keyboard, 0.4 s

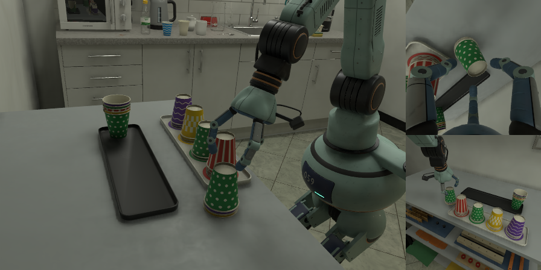R 87 335 586, -31 91 -26, -68 -41 -60, 70, tips 0 -43 146, 38 22 146, -37 21 146. Base. Camera 1306, 3 44 90, 100 -7 0

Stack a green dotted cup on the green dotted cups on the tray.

> f24 x8 thumb 0 4 0 index -3 -2 0 middle 4 -2 0
